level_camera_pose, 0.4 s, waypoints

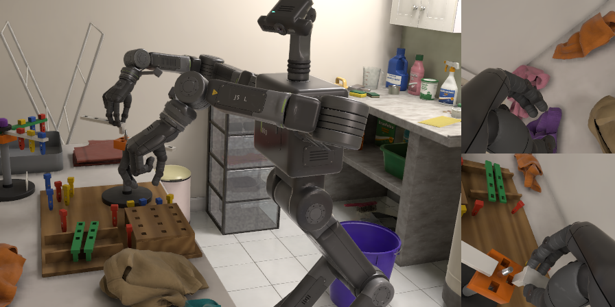R -350 462 1745, -4 100 1, -47 -2 -88, 16, tips 15 30 124, 23 61 126, 6 62 125, -10 43 56, -22 42 51. L -169 417 1088, 0 100 0, 95 0 32, 30, tips 15 -24 124, 23 -69 125, 6 -69 125, -10 -41 66, -21 -39 59. Base. Camera 1542, 1 30 95, 100 -4 0
R412616686496600501453498412016t500500500i500500500m500500500r500500500l500500500 L458604522500600500595500532030t500500500i500500500m500500500r500500500l500500500 B500500500

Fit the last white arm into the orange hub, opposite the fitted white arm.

R413618687496600501453499411002t504529487i497484494m499486493 L458604522500600500595500532031m499500500l500500499 B500499500
